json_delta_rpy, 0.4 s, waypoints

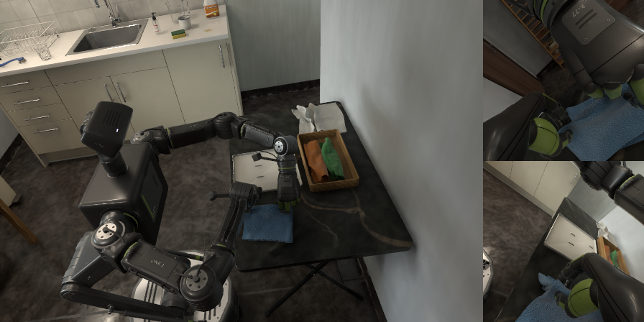R 414 1 98, 0 0 -100, 8 100 0, 9, tips 16 37 123, 23 61 125, 6 61 125, -10 43 56, -22 42 51. L 544 -7 95, 0 1 -100, 8 100 1, 6, tips 17 -38 123, 24 -59 125, 6 -59 125, -10 -42 56, -22 -42 51. Base. Camera 529 -786 1029, -10 74 -66, 99 0 -15

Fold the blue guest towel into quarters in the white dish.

{"right": {"position": {"x": 1.0, "y": -3.1, "z": 35.8}, "rotation": {"roll": 0.0, "pitch": -0.1, "yaw": 2.2}, "grip": 0.00, "thumb": {"thumb_x": 0.1, "thumb_y": 10.3, "thumb_z": -3.8}, "index": {"index_x": -0.7, "index_y": -5.8, "index_z": -1.8}, "middle": {"middle_x": -0.7, "middle_y": -7.0, "middle_z": -3.1}, "ring": {"ring_x": -0.5, "ring_y": -0.2, "ring_z": 0.0}, "little": {"little_x": 0.4, "little_y": 0.0, "little_z": 0.1}}, "left": {"position": {"x": 2.8, "y": 4.5, "z": 37.2}, "rotation": {"roll": 0.0, "pitch": 0.1, "yaw": 2.8}, "grip": 0.00, "thumb": {"thumb_x": -1.0, "thumb_y": -11.1, "thumb_z": -4.0}, "index": {"index_x": -1.1, "index_y": 7.1, "index_z": -2.2}, "middle": {"middle_x": 0.0, "middle_y": 5.2, "middle_z": -2.4}, "ring": {"ring_x": -0.1, "ring_y": -0.2, "ring_z": -0.2}, "little": {"little_x": 0.4, "little_y": 0.1, "little_z": 0.4}}, "base": {"forward": 0.0, "left": 0.2, "turn_left": 0.0}}
